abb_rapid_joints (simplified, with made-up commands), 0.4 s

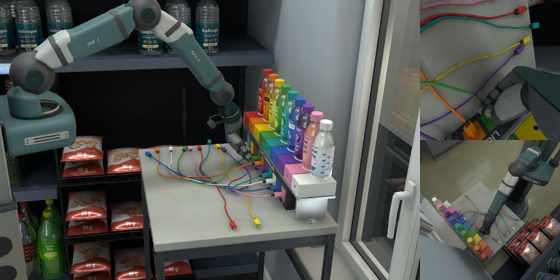R joints 6 59 84 14 -96, 688 -103 40, 31 -64 -71, 24 77 -59, 0, tips 17 38 124, 17 53 125, 6 45 63. Torso joints 733. Base. Camera -174 -1384 752, 45 80 -39, 87 -48 1
MoveAbsJ [6.2,58.9,83.8,13.9,-96.4], v10, fine, tool0;
g_MoveTo 0.0;
Set_thumb [17.1,38.3,123.8];
Set_index [17.0,53.3,124.8];
Set_middle [6.4,44.9,62.6];
Set_torso [732.5];
Set_base [0.0,0.0,0.0];

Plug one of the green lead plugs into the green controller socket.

MoveAbsJ [6.2,59.9,81.5,14.7,-96.4], v30, fine, tool0;
Set_thumb [18.9,66.4,110.4];
Set_index [22.1,25.9,110.0];
Set_middle [6.3,44.9,62.9];
Set_base [-0.1,0.0,0.0];
